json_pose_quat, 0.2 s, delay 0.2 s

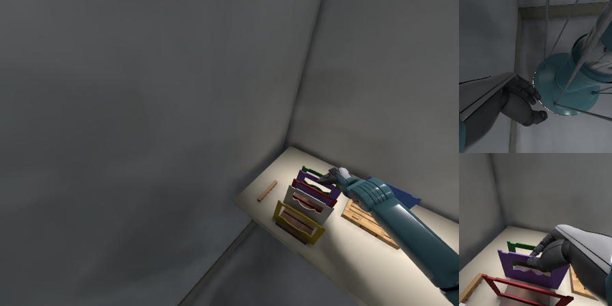R 607 -272 913, 40 46 -80, 77 -64 2, 0, tips 15 41 124, 16 55 125, 7 43 71. L -1 238 612, -60 -28 -75, -80 14 58, 26, tips 15 -26 124, 22 -67 125, 4 -67 125. Base. Camera 134 12 1424, 75 11 -66, 14 -99 0
{"right": {"position": [0.607, -0.272, 0.913], "rotation": [0.130, -0.856, -0.406, -0.293], "gripper": 0.000, "thumb": [0.015, 0.041, 0.124], "index": [0.016, 0.055, 0.125], "middle": [0.007, 0.043, 0.071]}, "left": {"position": [-0.001, 0.238, 0.612], "rotation": [0.335, 0.647, -0.677, -0.111], "gripper": 0.026, "thumb": [0.015, -0.026, 0.124], "index": [0.022, -0.067, 0.125], "middle": [0.004, -0.067, 0.125]}, "base": [0.000, 0.000, 0.000]}

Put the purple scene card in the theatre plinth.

{"right": {"position": [0.577, -0.320, 0.942], "thumb": [0.015, 0.047, 0.122], "index": [0.017, 0.050, 0.123], "middle": [0.007, 0.043, 0.067]}, "left": {"thumb": [0.015, -0.026, 0.125], "index": [0.022, -0.067, 0.126]}}
